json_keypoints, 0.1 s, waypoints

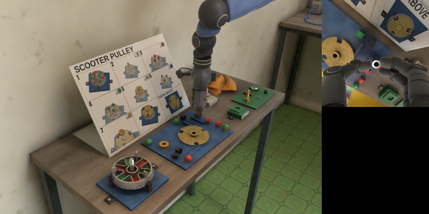R 679 -209 46, 1 -1 -100, 50 -87 1, 19, tips 0 -21 158, 15 20 160, -15 20 160. Base. Camera 194 655 642, 52 -68 -51, -79 -61 1
{"arm": {"points": [677.9, -207.7, 165.9, 669.3, -191.9, 45.7, 688.6, -225.5, 46.2], "thumb": [0.0, -21.3, 158.4], "index": [15.2, 20.0, 159.9], "middle": [-15.2, 20.0, 159.9]}, "base": [0.0, 0.0, 0.000]}

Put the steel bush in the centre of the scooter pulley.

{"arm": {"points": [678.0, -208.2, 163.8, 670.1, -193.7, 43.6, 687.8, -223.8, 43.9], "thumb": [0.0, -20.6, 158.4], "index": [15.2, 16.9, 159.9], "middle": [-15.2, 16.9, 159.9]}, "base": [-0.1, 0.0, 0.000]}
